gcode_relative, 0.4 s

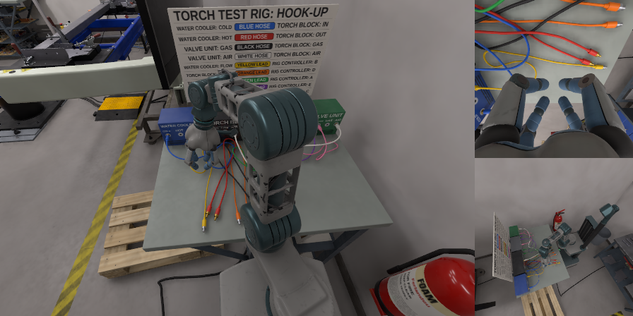R 484 238 151, -6 18 -98, -74 66 16, 33, tips 0 -26 157, 26 0 157, 0 26 157, -26 0 157. Base. Head -6 49. Camera 18 155 687, 66 -7 -75, -10 -100 0

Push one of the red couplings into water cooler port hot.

G91 G1 X-57.4 Y-16.1 Z-13.8 A10.2 B6.3 C29.0 S32.9
